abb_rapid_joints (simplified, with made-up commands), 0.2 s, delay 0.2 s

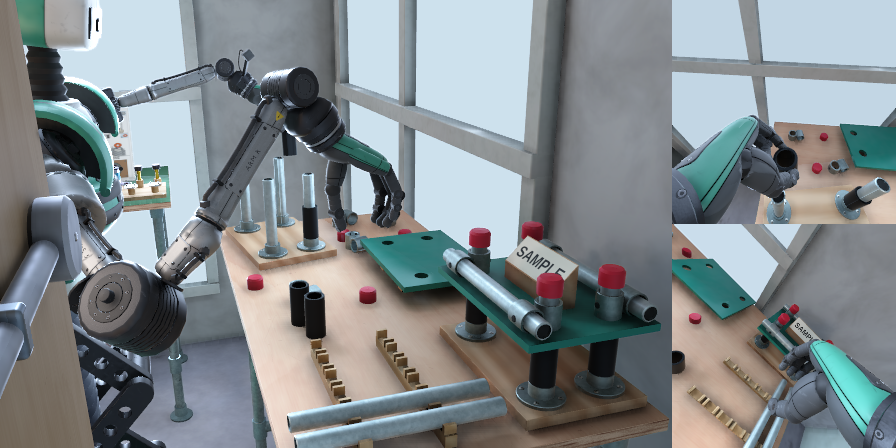R joints 37 56 4 115 64 -101 13, 463 -349 282, 0 0 -100, 99 16 0, 44, tips 15 18 125, 21 77 126, 3 76 126, -13 77 122, -28 79 109. L joints 49 86 -31 90 103 -56 31, 538 445 287, 21 -57 -80, -94 -34 0, 17, tips 17 -24 124, 15 -69 125, 6 -45 63, -10 -42 56, -22 -41 51. Torso joints 293. Base. Camera 183 -1182 566, 27 91 -32, 96 -29 -3
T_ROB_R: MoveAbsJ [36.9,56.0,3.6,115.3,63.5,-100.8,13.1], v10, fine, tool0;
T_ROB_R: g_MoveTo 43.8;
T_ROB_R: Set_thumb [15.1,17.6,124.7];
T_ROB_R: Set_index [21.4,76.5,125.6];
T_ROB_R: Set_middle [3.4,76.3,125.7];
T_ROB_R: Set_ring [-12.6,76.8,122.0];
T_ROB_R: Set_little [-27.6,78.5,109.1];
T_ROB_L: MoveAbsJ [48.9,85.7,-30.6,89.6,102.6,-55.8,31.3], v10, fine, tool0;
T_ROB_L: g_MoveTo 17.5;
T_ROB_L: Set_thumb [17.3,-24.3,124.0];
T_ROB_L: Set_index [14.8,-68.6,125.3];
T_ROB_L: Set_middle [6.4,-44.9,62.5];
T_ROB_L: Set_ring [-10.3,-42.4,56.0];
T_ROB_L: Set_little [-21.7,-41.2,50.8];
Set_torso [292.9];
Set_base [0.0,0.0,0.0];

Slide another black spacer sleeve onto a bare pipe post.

T_ROB_R: MoveAbsJ [36.9,56.0,3.7,115.2,63.5,-100.7,13.0], v10, fine, tool0;
T_ROB_R: g_MoveTo 44.1;
T_ROB_R: Set_thumb [15.2,17.4,124.7];
T_ROB_R: Set_index [21.4,77.2,125.5];
T_ROB_R: Set_ring [-12.6,76.3,122.0];
T_ROB_R: Set_little [-27.7,78.6,109.1];
T_ROB_L: MoveAbsJ [46.1,91.0,-30.6,87.4,116.7,-57.3,17.1], v150, fine, tool0;
T_ROB_L: g_MoveTo 1.5;
T_ROB_L: Set_thumb [17.4,-53.3,114.0];
T_ROB_L: Set_index [19.7,-38.6,113.3];
T_ROB_L: Set_middle [6.4,-44.8,63.2];
T_ROB_L: Set_ring [-10.5,-42.7,55.8];
T_ROB_L: Set_little [-21.7,-42.1,50.8];
Set_base [-0.1,0.0,0.0];
